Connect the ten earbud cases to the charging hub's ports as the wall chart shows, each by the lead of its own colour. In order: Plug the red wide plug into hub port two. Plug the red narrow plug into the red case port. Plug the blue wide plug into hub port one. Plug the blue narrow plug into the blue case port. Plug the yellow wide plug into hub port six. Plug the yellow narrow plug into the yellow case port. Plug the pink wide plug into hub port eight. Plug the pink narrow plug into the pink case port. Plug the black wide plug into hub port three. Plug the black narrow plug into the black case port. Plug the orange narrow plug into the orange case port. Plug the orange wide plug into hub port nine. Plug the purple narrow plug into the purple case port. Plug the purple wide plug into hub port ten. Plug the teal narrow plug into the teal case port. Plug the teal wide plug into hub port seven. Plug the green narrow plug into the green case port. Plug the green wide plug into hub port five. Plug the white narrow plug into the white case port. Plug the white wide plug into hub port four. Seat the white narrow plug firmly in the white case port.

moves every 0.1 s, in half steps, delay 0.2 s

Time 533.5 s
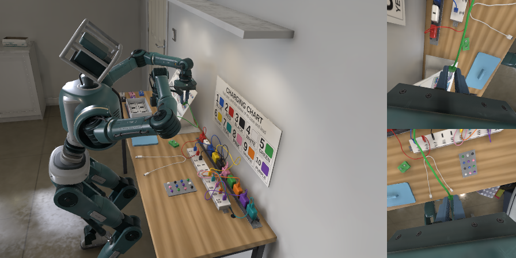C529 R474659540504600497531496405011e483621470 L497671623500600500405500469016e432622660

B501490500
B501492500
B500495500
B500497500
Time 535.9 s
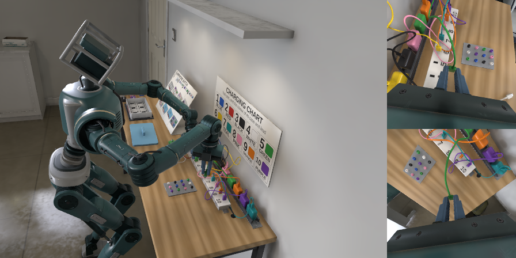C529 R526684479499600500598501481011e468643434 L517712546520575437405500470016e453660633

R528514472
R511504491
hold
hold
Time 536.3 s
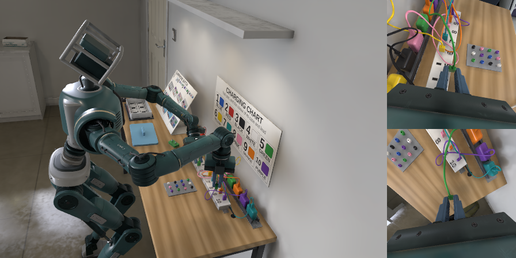C529 R533687472500600500600500491011e468644435 L518715546521572434405500470016e453664633

hold
hold
R501498502
hold
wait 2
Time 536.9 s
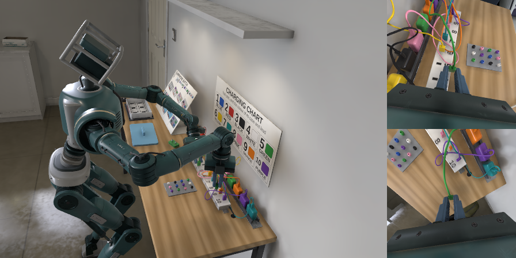C529 R533687472500600500600500491011e469644435 L518715546521572434405500470016e453664633

L519506496503498501500
L538512494505498501500
L545512490
L540506493
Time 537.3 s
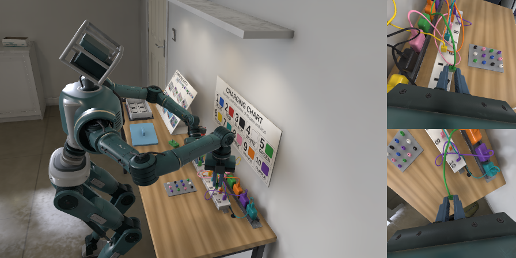C529 R533687472500600500600500491011e469643435 L522716545521574436405500469016e454664630

L527502496
L512504497
L503510501
L500514500
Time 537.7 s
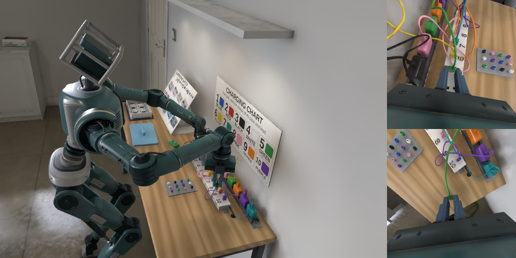C529 R533687472500600500600500491011e469643435 L528717544521574436405500469016e456665623

hold
hold
hold
L499510503
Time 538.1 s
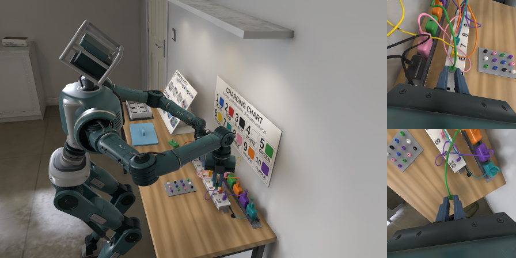C529 R533687472500600500600500491011e469643435 L528718544521574436405500469016e456666623

L499516503
L499520503
L498520501
L498522501
L498524501
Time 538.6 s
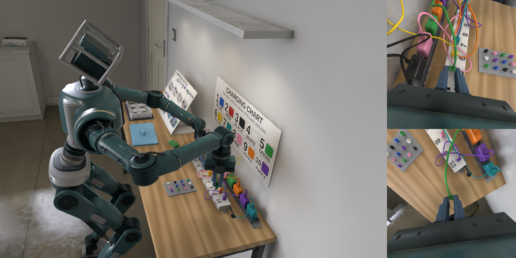C529 R533687472500600500600500491011e469643435 L528719544522573435405500469016e456667623

L498526501
L498520501
L498524501
R503502501 L498526501
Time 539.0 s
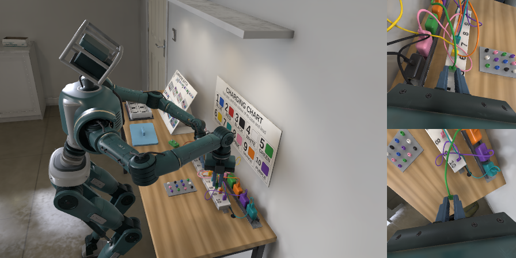C529 R533687472500600500600499491011e469643435 L528720544522573435405500469016e456668623

hold
hold
L498518501506500503510
L498510501
L501500497
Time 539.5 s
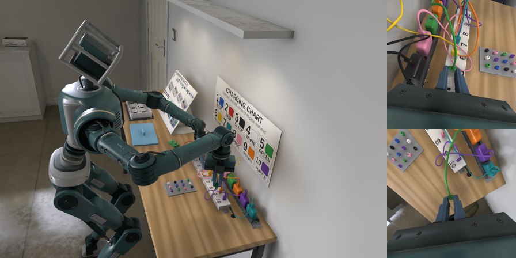C529 R533687472501600500600499491011e469644435 L528720544522572435405500469016e456668623

R500498500
hold
hold
hold
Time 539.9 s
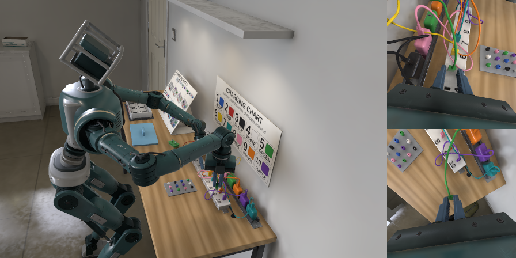C529 R533687472500600500600500491011e469644435 L528721544521574437405500469026e456667622

hold
R507508533506496499500 L493474511
R517516569515492498500 L484448523503496501500
R527524602529484497500 L471424526516482507500
R534530621544478495500 L457416518530468515500
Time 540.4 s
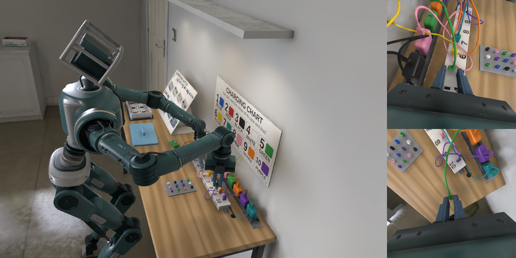C529 R534688477501600503600499493011e471644437 L527718546521575437405500468026e455664626

R538536624555472496500 L443422513537460520500
R538540617561468497500 L431442517538456522500
R540544597563466500500 L414468527536456525500
R542548575559468502500 L398484536533456529500
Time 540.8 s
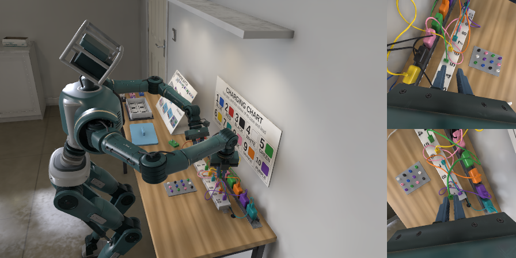C529 R541694501500594533600497509011e478649445 L517702550525588459415500448026e456640629

R537552548548474502500 L389500544529460530500
R528552528534482503500 L388510547525466527500
R514536513517492502500 L404514542518474522500
R505518504 L424514533511484515500e487480517
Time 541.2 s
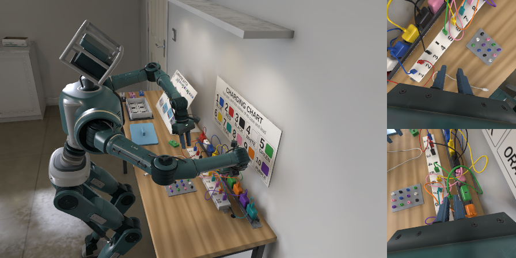C529 R549705514487576564596492528011e485660457 L496699558516598486434500425026e453627630

L457508518505492509500e492488510
L483504507
R502502499
hold
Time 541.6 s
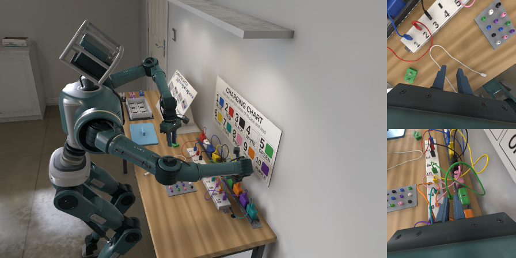C529 R550708515486572567595491529011e486661458 L483701564509599494443500418026e451624633

R501502502
R514508508497500499500
R526514517
R535512524497500499500
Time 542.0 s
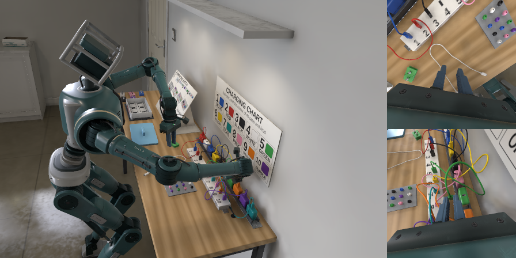C529 R551709516486573567595491529011e487662460 L483702564508600494443500418026e451625633

R533508520497500499500
R521502513
R508504507
R503510501
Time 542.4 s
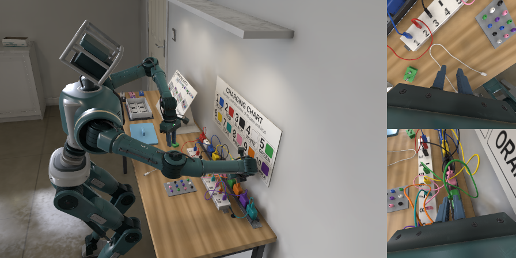C529 R557711520486574566595492530011e491662472 L483702564508600494443500418026e451625633

R500516500
hold
hold
hold
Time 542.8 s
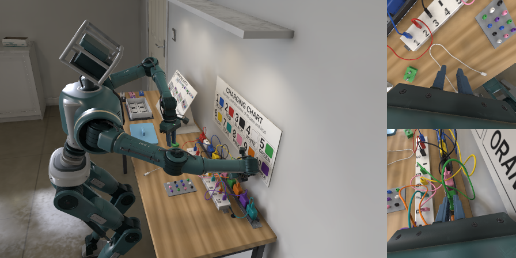C529 R558711520486573567595491530011e491662473 L483701564508600494443500418026e451625633

R499514498
R499516498
R499518498
R499520498
R499520498
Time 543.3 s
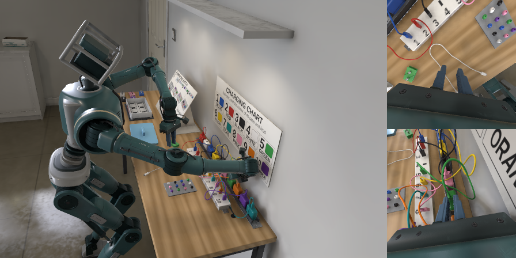C529 R558712520487573567595491529011e491662473 L483702564508600494443500418026e451625633

R499520498
hold
R499520498
R499518498
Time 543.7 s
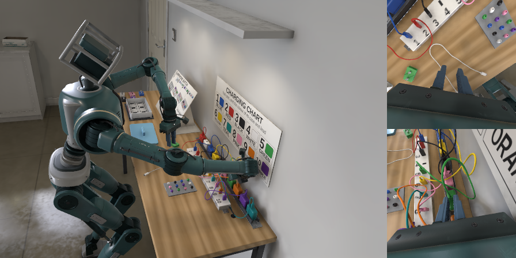C529 R558713520486573567595491529011e492663474 L483702564508600494443500418026e451625633

R499520498
hold
hold
R499512498496500500510
R497506499
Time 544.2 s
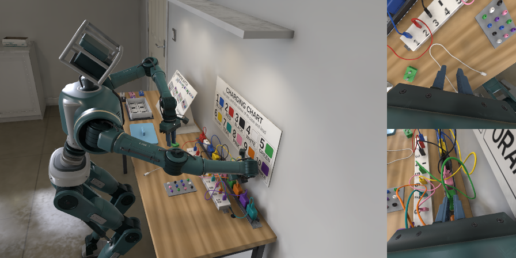C529 R558713520486573567595491529011e492663474 L483701564508599494443500418026e451625633

R498502501
hold
R500498500
hold
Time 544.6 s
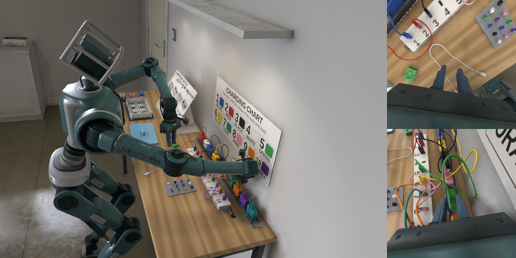C529 R558713520486574566595491530021e491663473 L483702564508600494443500418026e451625633

hold
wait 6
R499472482 L491500524
R499444466497500499500 L484500549501500502500
R489428462489508497500 L481500562502500503500
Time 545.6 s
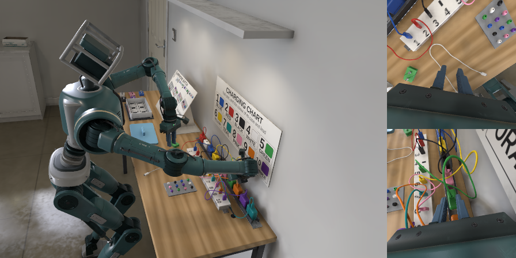C529 R558713520486574566595491530021e491662472 L483702564508600494443500418026e450624634

R477436472482516497500 L482500557
R471440475477520497500 L481500555502500503500
R462446483475522496500 L481500559502500503500
R440462496471526498500 L479500568503500505500
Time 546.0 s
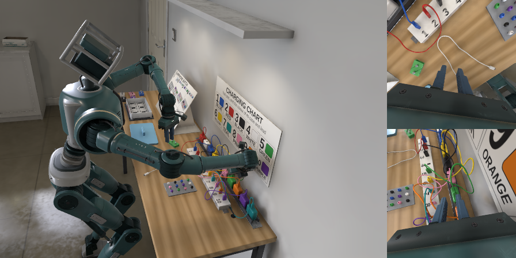C529 R555699513493580560597492523021e486654457 L479701576506600495442500418026e444624645

R421474504467528499500 L479500570505500504500e461492544
R404482514463530501500 L475498577506500506500
R388490522457536502500 L472498591506500506500
R374500530453538507500 L470500592503500505500
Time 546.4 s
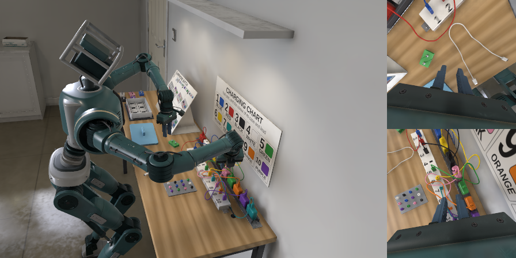C529 R542692512504591541600493506021e478647445 L475701590504600498442500418026e436624654

R368504535454538508500 L474500578502500503500
R367510538456538512500e531474542 L484500551502500503500
R367514538456538516500e543470565 L494500525
R365518539457536518500
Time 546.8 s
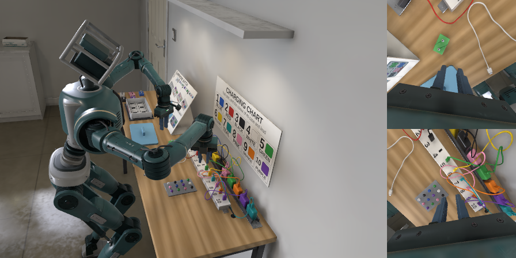C529 R516692518507599509598495480021e480643447 L469701607500600499443500418026e424625665

R365522542458534520500
R365526542460534523500
R366534541464534526500
R373548540467532526500
